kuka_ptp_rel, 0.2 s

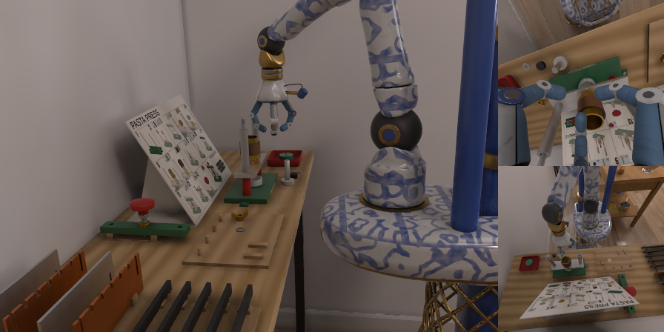R joints 23 5 -13 115 2 59 -75, 364 -207 972, 2 -1 -100, 77 64 1, 43, tips 0 -31 133, 25 15 133, -25 15 133. Torso joints 461. Base. Camera 207 1108 1273, 17 -94 -29, -99 -16 -5

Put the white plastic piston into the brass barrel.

PTP_REL {A1 1.98, A2 0.65, A3 -2.15, A4 0.18, A5 0.37, A6 -0.49, A7 3.31}
GRIP(34.5)
SET_thumb({thumb_x 0.0, thumb_y 5.3, thumb_z 0.0})
SET_index({index_x -1.4, index_y -1.3, index_z -0.1})
SET_middle({middle_x 3.2, middle_y -1.8, middle_z -0.3})
